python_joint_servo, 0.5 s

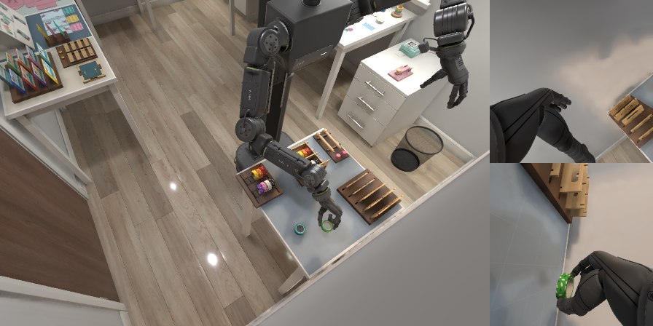R joints 28 30 -30 79 18 -42 -30, 651 -286 60, 46 -48 -75, 73 69 1, 23, tips 12 14 104, 13 63 105, 5 37 56, -8 34 51, -17 33 46. L joints 133 30 -115 97 93 -67 66, 562 93 436, 0 0 -100, -100 0 0, 81, tips 13 10 103, 18 -89 104, 3 -90 105, -11 -90 102, -24 -88 86. Torso joints 780. Base. Camera 760 -721 986, -45 29 -84, 53 85 1
right.servo_j([0.492, 0.530, -0.520, 1.383, 0.309, -0.729, -0.519])
right.gripper.move(0.023)
right.move_thumb(0.012, 0.014, 0.104)
right.move_index(0.013, 0.063, 0.105)
right.move_middle(0.005, 0.037, 0.056)
right.move_ring(-0.008, 0.034, 0.051)
right.move_little(-0.017, 0.033, 0.046)
left.servo_j([2.319, 0.515, -2.010, 1.691, 1.617, -1.175, 1.146])
left.gripper.move(0.081)
left.move_thumb(0.013, 0.010, 0.103)
left.move_index(0.018, -0.089, 0.104)
left.move_middle(0.003, -0.090, 0.105)
left.move_ring(-0.011, -0.090, 0.102)
left.move_little(-0.024, -0.088, 0.086)
torso.move(0.780)
base.move(0.000, 0.000, 0.000)

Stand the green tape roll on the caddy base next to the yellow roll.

right.servo_j([0.143, 0.866, -0.184, 1.834, 0.846, -0.909, -0.324])
right.gripper.move(0.008)
right.move_thumb(0.013, 0.030, 0.101)
right.move_index(0.014, 0.047, 0.102)
right.move_middle(0.005, 0.037, 0.054)
right.move_ring(-0.008, 0.034, 0.048)
right.move_little(-0.018, 0.034, 0.044)
left.servo_j([2.317, 0.514, -2.011, 1.689, 1.616, -1.174, 1.146])
